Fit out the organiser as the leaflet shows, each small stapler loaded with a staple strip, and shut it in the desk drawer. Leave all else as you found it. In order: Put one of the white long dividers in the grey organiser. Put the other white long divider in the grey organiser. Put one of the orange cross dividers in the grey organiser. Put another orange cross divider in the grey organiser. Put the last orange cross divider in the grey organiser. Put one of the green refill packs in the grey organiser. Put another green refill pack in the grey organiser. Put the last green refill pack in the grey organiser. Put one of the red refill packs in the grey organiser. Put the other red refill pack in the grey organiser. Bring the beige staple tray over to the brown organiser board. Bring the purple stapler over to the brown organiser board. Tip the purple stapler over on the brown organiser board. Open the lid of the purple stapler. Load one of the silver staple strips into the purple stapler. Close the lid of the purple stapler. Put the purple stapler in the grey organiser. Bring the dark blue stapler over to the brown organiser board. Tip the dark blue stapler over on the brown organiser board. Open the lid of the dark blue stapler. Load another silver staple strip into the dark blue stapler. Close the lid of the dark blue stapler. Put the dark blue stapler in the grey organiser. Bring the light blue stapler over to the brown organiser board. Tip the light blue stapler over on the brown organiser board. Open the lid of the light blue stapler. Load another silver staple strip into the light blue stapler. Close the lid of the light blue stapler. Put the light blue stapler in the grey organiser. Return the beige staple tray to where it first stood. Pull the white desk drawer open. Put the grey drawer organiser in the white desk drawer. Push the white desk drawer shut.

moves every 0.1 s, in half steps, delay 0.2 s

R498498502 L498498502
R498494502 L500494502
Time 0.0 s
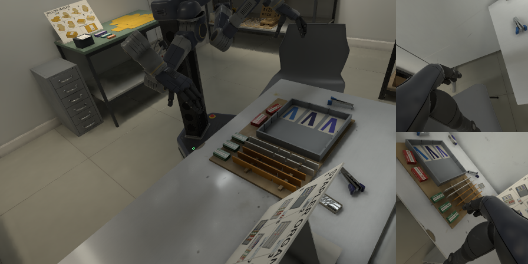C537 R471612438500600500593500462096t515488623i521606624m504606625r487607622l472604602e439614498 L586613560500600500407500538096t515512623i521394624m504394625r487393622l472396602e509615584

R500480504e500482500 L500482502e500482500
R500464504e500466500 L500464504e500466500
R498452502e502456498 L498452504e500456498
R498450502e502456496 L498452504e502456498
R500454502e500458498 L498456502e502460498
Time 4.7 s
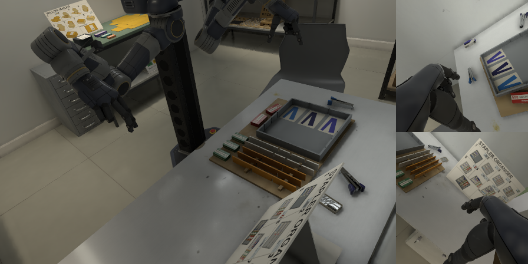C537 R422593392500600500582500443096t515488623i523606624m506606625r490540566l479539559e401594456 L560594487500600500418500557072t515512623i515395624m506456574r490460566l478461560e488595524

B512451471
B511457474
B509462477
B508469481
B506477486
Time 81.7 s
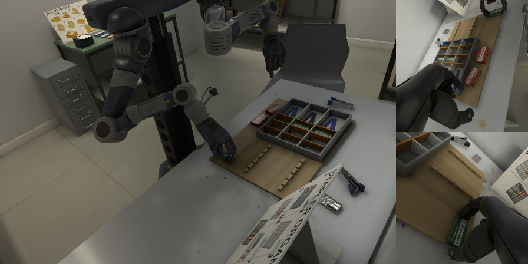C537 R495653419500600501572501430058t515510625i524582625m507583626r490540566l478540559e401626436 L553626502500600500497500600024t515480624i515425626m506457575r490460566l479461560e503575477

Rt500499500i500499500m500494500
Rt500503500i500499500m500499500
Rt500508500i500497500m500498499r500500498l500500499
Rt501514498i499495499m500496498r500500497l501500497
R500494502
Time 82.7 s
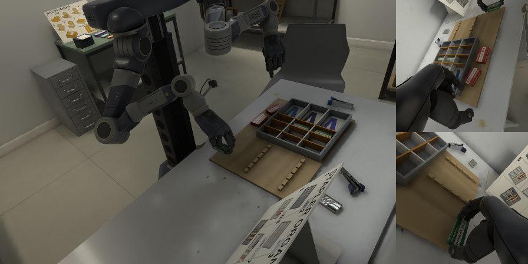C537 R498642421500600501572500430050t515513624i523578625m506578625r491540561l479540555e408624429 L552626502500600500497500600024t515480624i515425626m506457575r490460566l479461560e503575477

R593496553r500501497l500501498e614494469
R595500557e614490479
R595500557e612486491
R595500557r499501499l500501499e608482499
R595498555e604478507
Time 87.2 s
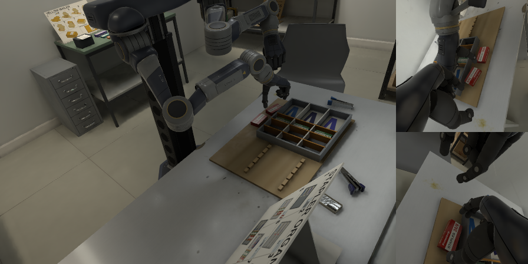C537 R551646477500600499585500553076t514501624i524592625m506592625r490540566l479540559e465610422 L553626503500600500497500600024t515480624i515425626m506457575r490460566l479461560e503575477

hold
hold
R498512500
R496524500502498500500
R496524500
R496518500t501506500i500495500m500496500
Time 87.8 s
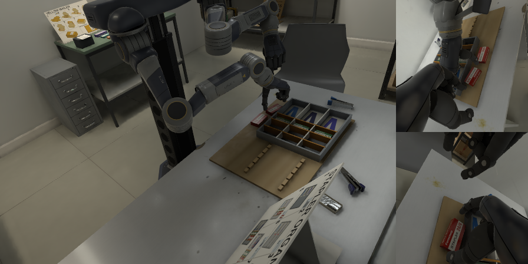C537 R551649476500600500585500553076t514501624i524592625m506592625r490540566l479540559e464612423 L553626503500600500497500600024t515480624i515425626m506457575r490460566l479461560e503575477

R498510500i500494500m500495500
Rt500506500i500494500m500495500
Rt500506500i500494500m500495500
Rt500505500i500495500m500495500
Rt500500501i500499500m500495500
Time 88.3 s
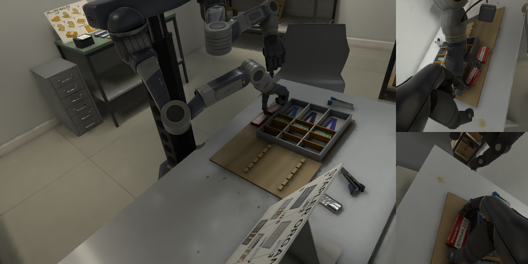C537 R551652476500600501585499553064t515508624i524586625m506587625r490540566l479540559e463614423 L553626503500600500497500600024t515480624i515425626m506457575r490460566l479461560e503575477

Rt500503500i500499500m500499500
Rt500508500i500497500m500499500r500500499l500500499
Rt501513499i500494500m500497499r500500497l500500497
Rt501513499m500495499
R500492502i499493500m500494499r500500497l501500498
R500460502r500500497l501501498
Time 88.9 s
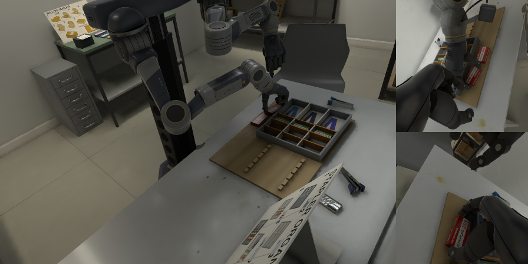C537 R551652476500600500585500553060t515510624i524584625m506585625r490540564l479540557e463614423 L553626503500600500497500600024t515480624i515425626m506457575r490460566l479461560e503575477

R502432494500504500500r500500497l500500498e518466484
R512444466500522500500r500500497l500500498
R525468436500544500500
R533488416500560502500r500501497l500501498
R537498406500566500500
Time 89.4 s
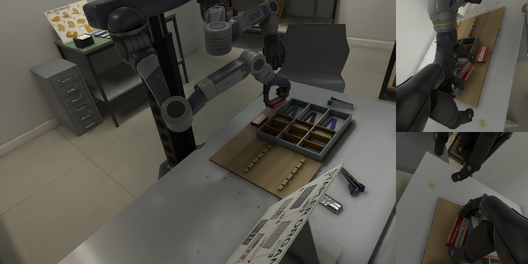C537 R553641471500600500590499543060t515510624i524584625m506585625r490540560l479540554e465608420 L553626503500600500497500600024t515480624i515425626m506457575r490460566l479461560e503575477

R539500402500566500500e506492498
R539500402498568500500r499501499l500501499e516486500
R539500402498568500500e524484506
R539502404498568500500e532484512
R541500401498568500500r500501499l500500499e540476514
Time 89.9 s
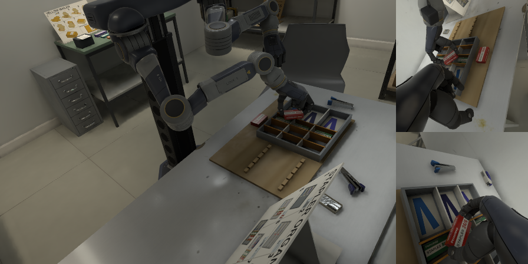C537 R564641444500600501598501481060t515510624i524584625m506585625r490541557l478541552e467606421 L553626503500600500497500600024t515480624i515425626m506457575r490460566l479461560e503575477

R539502408498564498500
R527506434498546498500
R514512464498526500500
R504508486498512500500
R500502498
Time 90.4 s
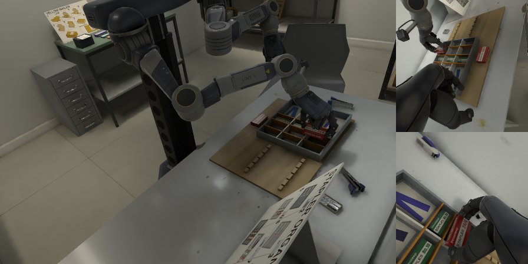C537 R574642421500600501574501433060t515510624i524584625m506585625r490542556l478542551e477601425 L553626503500600500497500600024t515480624i515425626m506457575r490460566l479461560e503575477

hold
hold
R500506502
R500510504
R500510504
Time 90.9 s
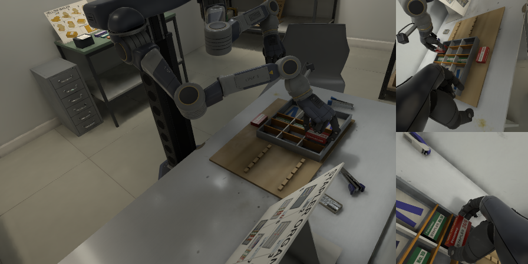C537 R574644420500600500572500431060t515510624i524584625m506585625r490542556l478542551e477601425 L553626503500600500497500600024t515480624i515425626m506457575r490460566l479461560e503575477

R500510504500498500500t500509500i500495500m500496500r500501500
Rt500503500i500498500m500499500r500501500
R498500502t500499500i500501500m500501500r500499500
Rt500498500i500502500m500502500r500499500
Rt500497500i500504500m500504500
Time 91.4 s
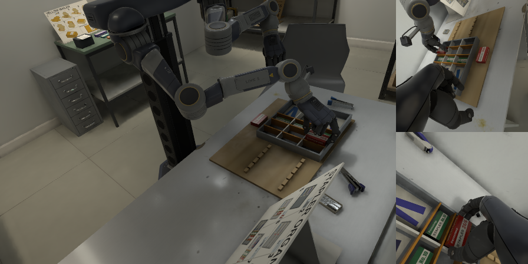C537 R574646420500600500573500431062t515508624i524585625m506585625r490543556l478542551e477602426 L553626503500600500497500600024t515480624i515425626m506457575r490460566l479461560e503575477

Rt500496500i500505500m500505500
Rt500496500m500506500r500500503l500499504
Rm500506500r500499504l500499503
R498496502500498500500t500497500i500502500m500508501r500498507l501498505
R490476510500490500500m500503500r500499505l500500503
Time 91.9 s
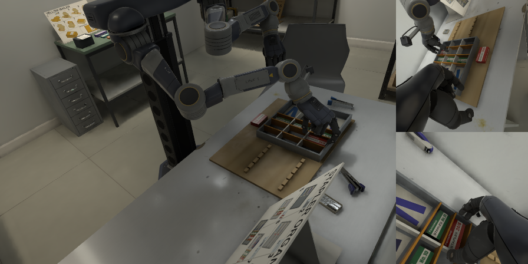C537 R574646420500600500573500431072t515504624i524590625m506591625r490542559l478541554e477602426 L553626503500600500497500600024t515480624i515425626m506457575r490460566l479461560e503575477

R476456522500476500500r500500504l500501503
R459468541498456500500m500499500r500500502l500500502e454508469
R445492557500440500500m500499500r500500502e438522469
R439502561500434500500e434528475
R439502561500432500500l501500501e438524481
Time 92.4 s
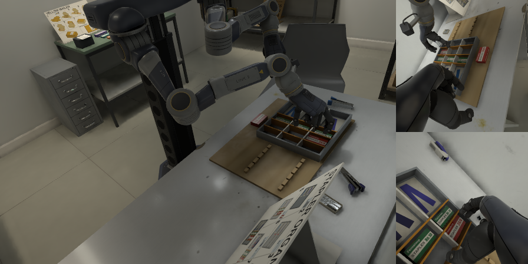C537 R566640429500600499591500458076t515501624i524592625m506593625r490540565l478540558e467605420 L553626503500600500497500600024t515480624i515425626m506457575r490460566l479461560e503575477

R439504563502432502500e446518487
R439502565502432502500e454514491
R439502565500432500500l500499501e460510490
R439504563500432500500
R439504563502432502500
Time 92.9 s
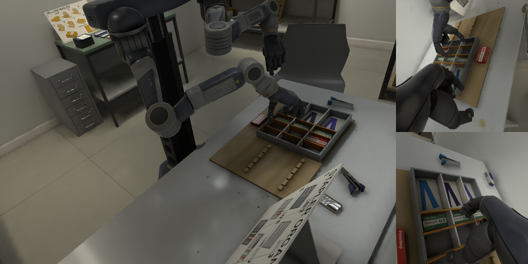C537 R549641445501600499598499521076t515501624i524592625m506593625r490540566l479540559e452610416 L553626503500600500497500600024t515480624i515425626m506457575r490460566l479461560e503575477

R441504561502434502500
R449508553500442502500
R461516540500454502500
R478524524500474502500
R492528510
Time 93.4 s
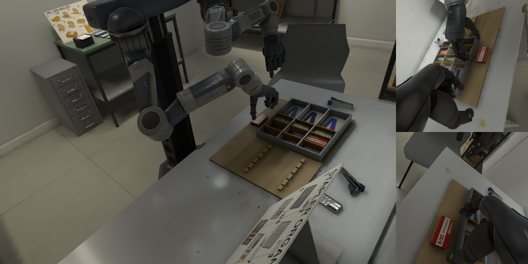C537 R535643460501600499571500570076t515501624i524592625m506593625r490540566l479539560e448612416 L553626503500600500497500600024t515480624i515425626m506457575r490460566l479461560e503575477

R498520502
hold
hold
hold
R500510502502502500500e496500500
R500522502
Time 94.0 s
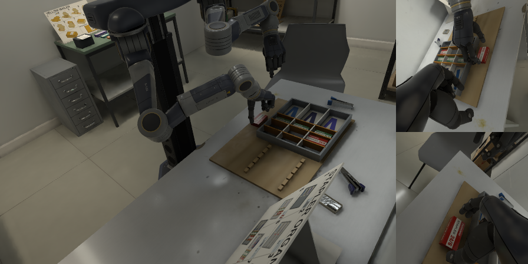C537 R534647461500600499569500573076t515501624i524592625m506593625r490540566l479539560e447614417 L553626503500600500497500600024t515480624i515425626m506457575r490460566l479461560e503575477

R498522502500502500500
R498518502t500504500i500496500m500496500
Rt500505500i500495500m500495500
R500502502t500505500i500495500m500495500
Rt500505500i500495500m500495500
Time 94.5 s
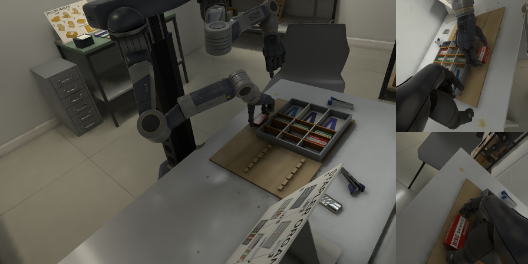C537 R534652461500600500570500572072t515503624i524590625m506590625r490540566l479539560e446616418 L553626503500600500497500600024t515480624i515425626m506457575r490460566l479461560e503575477

Rt500504500i500495500m500495500
Rt500504500i500495500m500495500
Rt500501500i499500500m500499500
Rt500505500i500499500m500499500r500500499l500500499
Rt500510500i500496500m500497500r500500497l501500497
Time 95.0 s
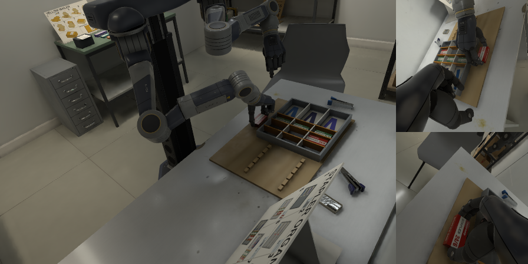C537 R534652461500600500570500572062t515508624i523584625m506585625r490540566l479539559e446616418 L553626503500600500497500600024t515480624i515425626m506457575r490460566l479461560e503575477

Rt501513500i500494500m500495500
R500492500m500495499r500500497l501501497
R500462500t501512499i499493500m500494499r500500497
R502432498500504500500r500500497l500500498
R512442488500522500500r500500497l500500498
R524468474500544500500r500500497l500500498e504486490
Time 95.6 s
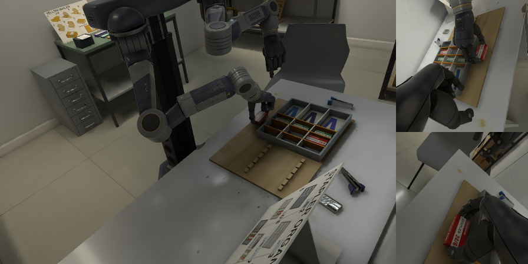C537 R534647461500600500570500571060t515509625i524584626m506584625r490540561l479540555e446614417 L553626503500600500497500600024t515480624i515425626m506457575r490460566l479461560e503575477

R534488464500558500500e502494496
R537496460500566500500r500501498l500501498e506502502
R537500460500568500500e512504508
R537500460500568500500e520504510
R537502458498568500500t500512499r499501499l500501499e528502512
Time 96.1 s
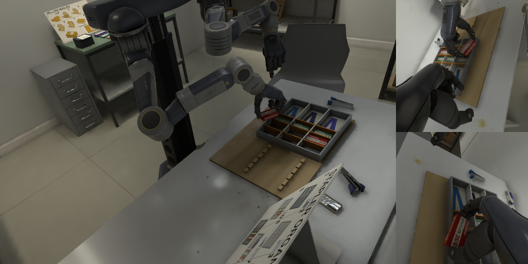C537 R543640450500600501597500524060t515509624i524584626m506584625r491541557l479541552e449611416 L553626502500600500497500600024t515480624i515425626m506457575r490460566l479461560e503575477

R537502458498568500500e536500512
R539500458498568498500e544498515
R539500458498568500500r500502499e550494517
R537502460500568500500e556488519
R534502462498564500500
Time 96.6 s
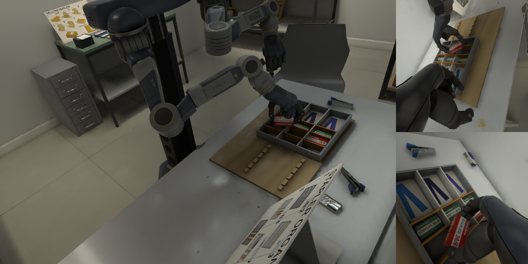C537 R554641438500600501591501460060t515509624i524584626m506584625r490542556l478542551e460611419 L553626503500600500497500600024t515480624i515425626m506457575r490460566l479461560e503575477

R524506474498544500500
R512512488498520500500
R502510496498508500500
hold
hold
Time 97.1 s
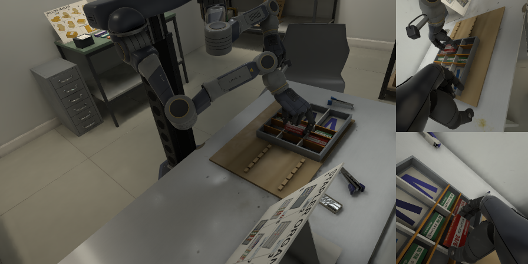C537 R560643432500600500572500431060t515509624i524584626m506584625r490543556l478542551e468609423 L553626503500600500497500600024t515480624i515425626m506457575r490460566l479461560e503575477

hold
R500504502
R500508502500498498500
R500510504
R500510504t501509500i500495500m500495500
R500506502t500503500i500498500m500498500
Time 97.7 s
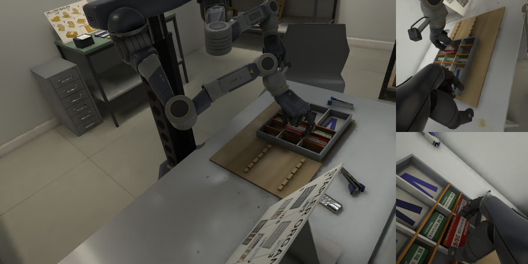C537 R560645432501600500572500431060t515509624i524584626m506584625r490543556l478542551e467610424 L553626503500600500497500600024t515480624i515425626m506457575r490460566l479461560e503575477

Rt500499500i500501500m500501500
Rt500498500i500502500m500503500
Rt500497500i500504500m500504500
Rt500496500i500505500m500505500
Rm500505500r500498503l500499504
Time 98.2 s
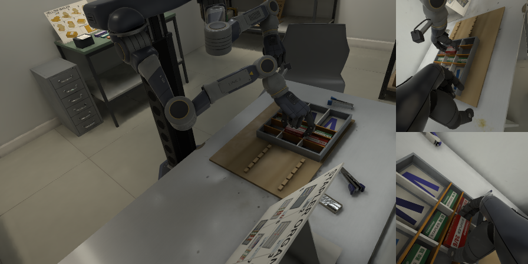C537 R560646432501600500573500431064t515507624i524585626m506586625r490543556l478542551e467611424 L553626503500600500497500600024t515480624i515425626m506457575r490460566l479461560e503575477

Rm500502500r500499503l500499503
R498494502r500498506l501498506
R498468502r500499504l500500503
R498444502l500500503
R500446502r500500502e514472490
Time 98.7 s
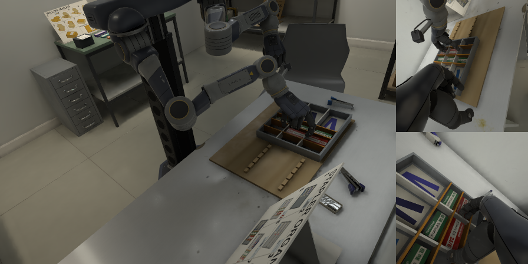C537 R560645432500600500573500431072t515503624i524590626m506590625r490541561l478540556e468610424 L553626503500600500497500600024t515480624i515425626m506457575r490460566l479461560e503575477

R500462500r500500502
R498480500r500500502l501500501
Rr500500502
hold
Rr500499501l500499501
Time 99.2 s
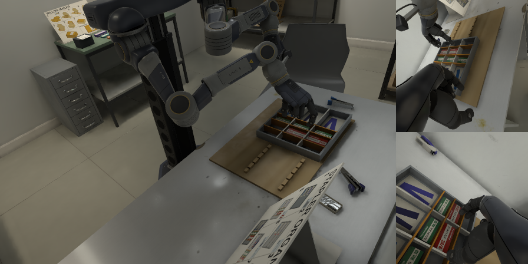C537 R560635432501600500573500431072t515503624i524590626m506590625r490541564l478540558e470606422 L553626503500600500497500600024t515480624i515425626m506457575r490460566l479461560e503575477

hold
Rt500498500i499503500m500494499
Rt500494500i496508500m499477491
Rt500489500i493512499m499458469
Rt500487499i493511498m500463456
Ri496507498m501481466
hold
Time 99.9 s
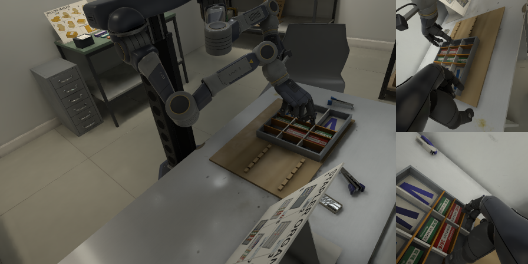C537 R560635432501600500573500431068t515492624i517603625m505548594r490540566l478539559e470606422 L553626503500600500497500600024t515480624i515425626m506457575r490460566l479461560e503575477

Rm500499494
Rm500500495
hold
B500500501
B503498511
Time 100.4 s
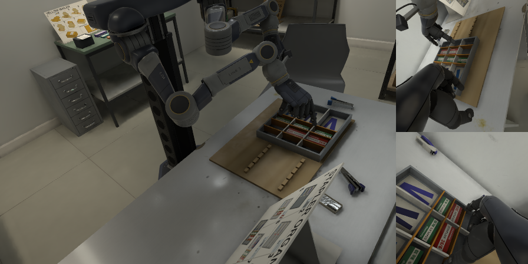C537 R560635432501600500573500431072t515488623i516606624m506544575r490540566l478539559e470606422 L553626503500600500497500600024t515480624i515425626m506457575r490460566l479461560e503575477

B508495527
B513492544
B516491555
B517490558
B515491553
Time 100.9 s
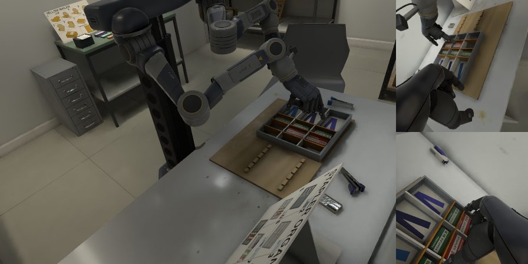C537 R573635440501600500581500441072t515488623i516606624m506544574r490540566l478539559e484606419 L557626509500600500485500599024t515480624i515425626m506457575r490460566l479461560e511575478

L496498504500500500500 B512493541
R496496504 B507496524
hold
hold
hold
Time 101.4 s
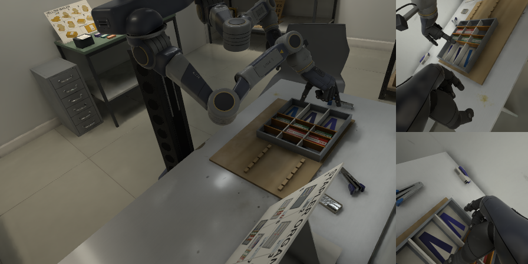C537 R585635450500600500587500452072t515488623i516606624m506544574r490540566l478539559e500606418 L560626517500600500472500596024t515480624i515425626m506457575r490460566l479461560e519575480

hold
hold
R487500456492484500500t500512502i499493502
R475500412484468498500t500517502i499488502
R469502396480462498500i499485501e427504437
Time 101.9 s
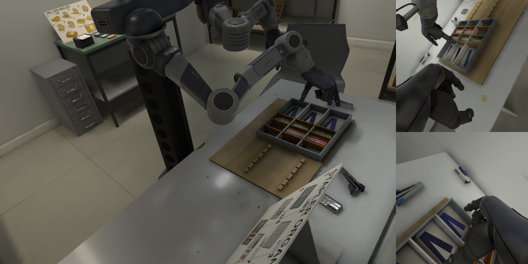C537 R584635447500600498590499456068t515491624i515604624m506544574r490540566l478539559e497606416 L560626517500600500472500596024t515480624i515425626m506457575r490460566l479461560e518575480

R469502398480460500500t500510500i500489500e425498443
R471500398480462500500t500509499i500490499e425498451
R471502398480462498500t500511500i500489500e425498459
R471502398480462498500t500502500i500497500e430492463
R471502400482462500500t501506500i501493500m500500498r500501499l501500499
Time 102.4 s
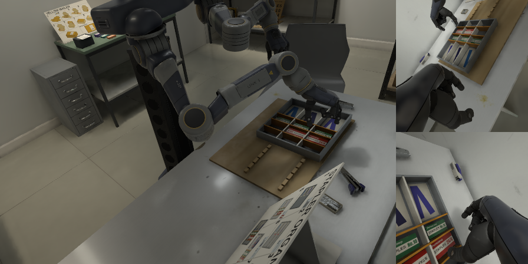C537 R576635417506598480599492492036t515512624i515583625m506544574r490540566l478539559e476607401 L560626517500600500472500596024t515480624i515425626m506457575r490460566l479461560e519575480

R471502398482462500500t500502500i500496500m501500500r500500501l501500500
R471502398480462498500m500500501r500500501
R471502398480462498500t500502500i500497500m500500501
R469502398480462500500t500501500i501500500
R471502398480462500500i500501500e476482488
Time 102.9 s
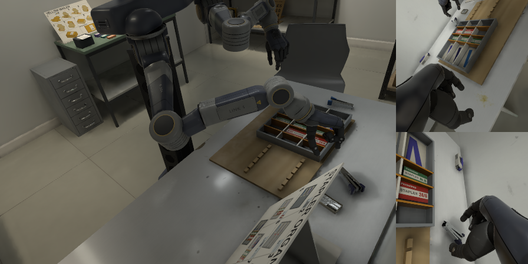C537 R569636388517593467595494529029t515516625i515577625m506543574r490540566l479539559e460603394 L560626517500600500472500596024t515480624i515425626m506457575r490460566l479461560e519575480

R473506404480462498500e486486492
R477526424484470498500
R483548450488480500500
R492550478494490500500
R498538496498496500500
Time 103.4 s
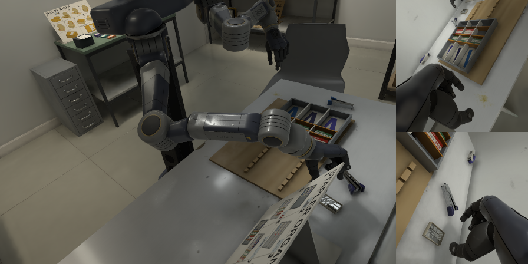C537 R563643364528587460583500556029t515516625i515577625m506543574r490540566l479539559e456603394 L560626517500600500472500596024t515480624i515425626m506457575r490460566l479461560e519575480

R500520502
hold
hold
hold
hold
hold
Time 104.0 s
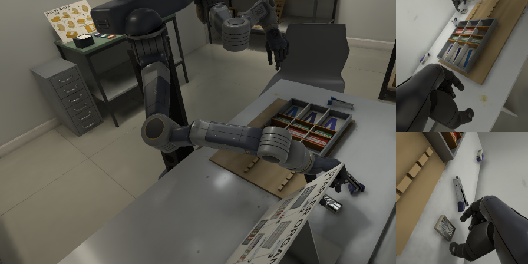C537 R563648363529587459582500558029t515516625i515577625m506543574r490540566l479539559e457605395 L560626517500600500472500596024t515480624i515425626m506457575r490460566l479461560e519575480

R500498504
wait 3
R498514504
R500530506
R500532504
R500524502
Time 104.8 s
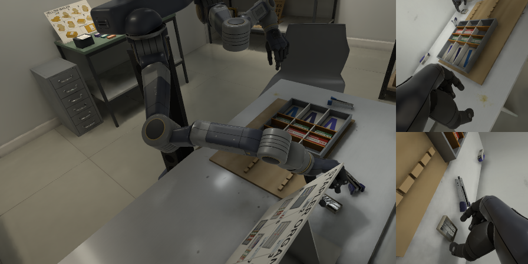C537 R563652364529587459581500558029t515516625i515577625m506543574r490540566l479539559e457607396 L560626517500600500472500596024t515480624i515425626m506457575r490460566l479461560e519575480

R498512502
hold
hold
Rt500505500i500496500
Ri500495500
Rt500505500i500495500
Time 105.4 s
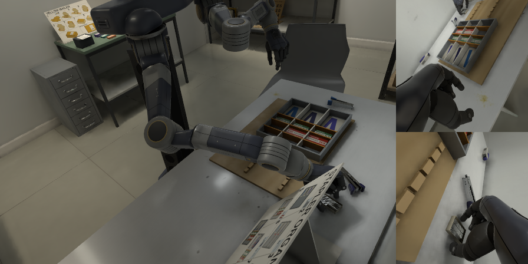C537 R563655364529587459582500558029t515517625i515577625m506543574r490540566l479539559e458609397 L560626517500600500472500596024t515480624i515425626m506457575r490460566l479461560e519575480

Rt500505500i500495500
Rt500505500i500495500
Rt500505500i500495500
Rt500501500i500499500
Rt500505499i500495499m500500499r500500499l500500499
